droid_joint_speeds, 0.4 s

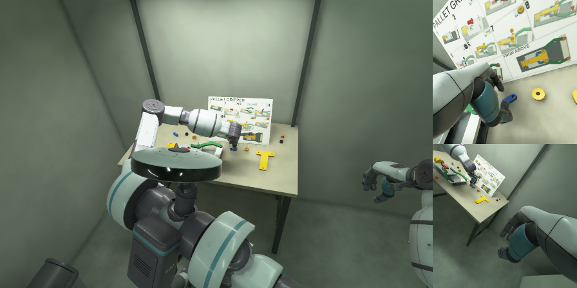R joints 120 93 -59 111 112 -84 -13, 528 -500 384, 0 0 -100, 81 59 0, 28, tips 22 33 153, 34 82 155, 9 82 154. L joints 126 43 -114 103 55 -83 113, 788 244 30, 0 0 -100, -70 -72 0, 16, tips 24 -33 133, 26 -84 135, 8 -54 93. Torso joints 421. Base. Camera -159 -375 1075, 58 46 -67, 58 -81 -6

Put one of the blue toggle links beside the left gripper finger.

[0.00, 0.00, 0.00, 0.00, 0.00, 0.01, 0.00, 0.76, 0.000, 0.000, 0.000, 0.000, 0.000, 0.000, 0.000, 0.000, 0.000, -0.07, -0.03, -0.05, -0.04, -0.06, 0.07, 0.06, 0.87, 0.000, 0.000, 0.000, 0.000, 0.000, 0.000, 0.000, 0.000, 0.000, 0.002, 0.000, 0.000, 0.000]
